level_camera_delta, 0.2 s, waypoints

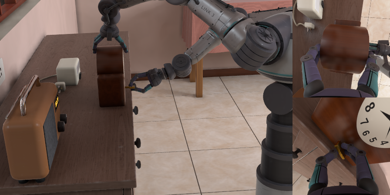R -63 507 1342, -93 34 -13, -35 -78 51, 2, tips 0 -6 96, 8 5 96, -8 9 97. L -132 379 1335, -14 90 41, 99 12 8, 83, tips 0 55 93, 8 -41 97, -8 -42 97. Camera 539, -1 38 93, 100 4 0

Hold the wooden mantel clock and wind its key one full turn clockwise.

R501502500450518493498t500524481i500481489m500474485 L500500500500500500499t500499500i500501500m500504500
